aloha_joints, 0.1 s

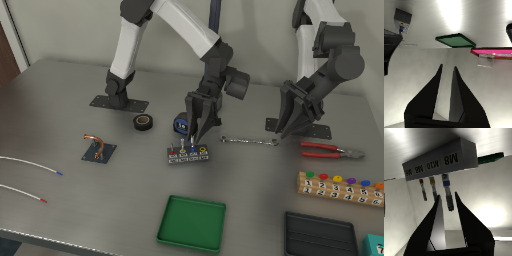R joints 81 22 106 59 158 98, 252 6 67, 91 -19 -36, 20 98 -1, 22. L joints -7 -46 141 46 47 -38, 259 226 136, 54 -63 -56, 75 66 -2, 18. Camera 859 136 621, -75 -17 -64, -22 98 0
[-0.116, -0.808, 2.467, 0.797, 0.817, -0.671, 0.24, 1.417, 0.391, 1.852, 1.034, 2.766, 1.708, 0.29]

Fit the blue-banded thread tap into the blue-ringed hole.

[-0.116, -0.808, 2.467, 0.797, 0.817, -0.671, 0.24, 1.431, 0.369, 1.786, 1.152, 2.764, 1.746, 0.29]
